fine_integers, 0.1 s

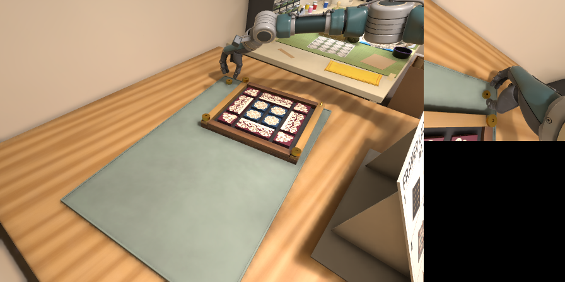R 803 -197 57, 4 -1 -100, 97 -24 4, 32, tips 15 23 124, 24 70 126, 7 70 126, -10 41 66, -22 40 59. Base. Camera 365 607 522, 40 -63 -66, -83 -56 3
80283,-19710,5695,24493,19164,422,3205,1461,2312,12432,2352,6996,12571,653,7038,12561,-960,4050,6573,-2173,3958,5897,0,0,0

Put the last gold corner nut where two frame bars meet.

80321,-19662,5287,24492,19167,418,3219,1421,2359,12403,2349,6991,12572,656,7031,12564,-963,4053,6555,-2159,3959,5904,7,-9,0
